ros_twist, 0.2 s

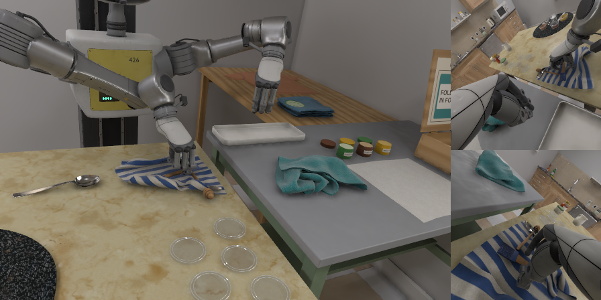R 558 54 771, 0 0 -100, 98 21 0, 11, tips 17 32 122, 18 71 124, 6 47 80, -11 43 71. L 540 299 934, -8 5 -100, -82 57 9, 0, tips 18 -47 133, 26 -57 136, 6 -55 134, -11 -55 131. Base. Camera 1307 -284 1245, -76 48 -44, 48 87 13

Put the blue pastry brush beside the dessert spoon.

right_twist: {linear: {x: 0.001, y: 0.000, z: -0.015}, angular: {x: 0.00, y: 0.00, z: 0.00}}
right_gripper: {position: 0.004}
right_thumb: {thumb_x: 0.002, thumb_y: 0.014, thumb_z: 0.000}
right_index: {index_x: 0.000, index_y: -0.013, index_z: 0.000}
right_middle: {middle_x: 0.000, middle_y: 0.000, middle_z: 0.000}
right_ring: {ring_x: 0.000, ring_y: 0.000, ring_z: 0.000}
left_twist: {linear: {x: 0.000, y: 0.000, z: 0.000}, angular: {x: 0.00, y: 0.00, z: 0.00}}
left_gripper: {position: 0.000}
left_thumb: {thumb_x: 0.000, thumb_y: 0.000, thumb_z: 0.000}
left_index: {index_x: 0.000, index_y: 0.000, index_z: 0.000}
left_middle: {middle_x: 0.000, middle_y: 0.000, middle_z: 0.000}
left_ring: {ring_x: 0.000, ring_y: 0.000, ring_z: 0.000}
cmd_vel: {linear: {x: 0.000, y: 0.000}, angular: {z: 0.00}}
